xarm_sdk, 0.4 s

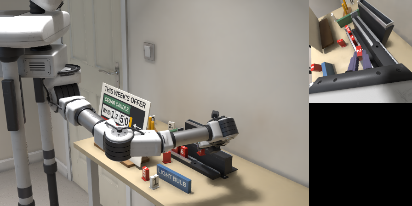R 753 6 102, -28 73 -62, 94 35 -1, 13. Base. Camera 617 -1460 753, -3 95 -31, 100 3 0
arm.set_servo_cartesian([752.5, 6.3, 102.4, -179.4, -51.7, 110.3])
arm.set_gripper_position(98)
base.move(0.0, 0.0, 0.0)

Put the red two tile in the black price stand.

arm.set_servo_cartesian([751.3, 12.9, 74.1, -179.4, -51.6, 126.2])
arm.set_gripper_position(0)
base.move(-0.1, 0.1, 0.0)
